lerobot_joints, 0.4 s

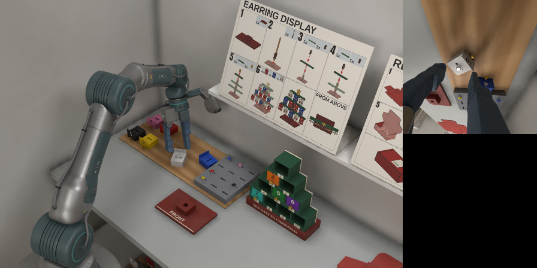R joints -18 39 79 -17 76 134, 604 114 66, -13 -34 -93, 94 -34 -1, 49. Torso joints 26. Base. Camera -416 -935 1277, 57 54 -62, 69 -72 0
{"j1.pos": -18.0, "j2.pos": 39.0, "j3.pos": 79.3, "j4.pos": -16.6, "j5.pos": 76.0, "j6.pos": 133.5, "grip.pos": 55, "t1.pos": 26.4, "forward.pos": 0.0, "left.pos": 0.0, "turn_left.pos": 0.0}

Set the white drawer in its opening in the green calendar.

{"j1.pos": -15.6, "j2.pos": 46.6, "j3.pos": 66.3, "j4.pos": -10.4, "j5.pos": 90.5, "j6.pos": 156.3, "grip.pos": 55, "t1.pos": 26.4, "forward.pos": 0.0, "left.pos": -0.2, "turn_left.pos": 0.0}
